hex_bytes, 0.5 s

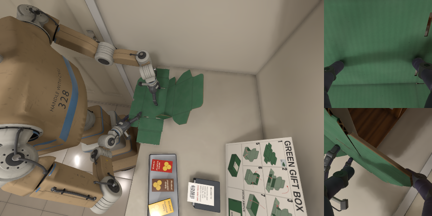R -200 821 329, 42 46 78, -82 56 11, 72, tips 0 -45 146, 0 44 147. L -59 812 453, 16 99 -2, 13 0 99, 106, tips 0 61 146, 0 -61 147. Base. Camera 1670, -4 91 41, 100 4 0

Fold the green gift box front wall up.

7BE75F80F7FA7EF81B6C6800800800800800800800800800800800800479800800800800800800800800800
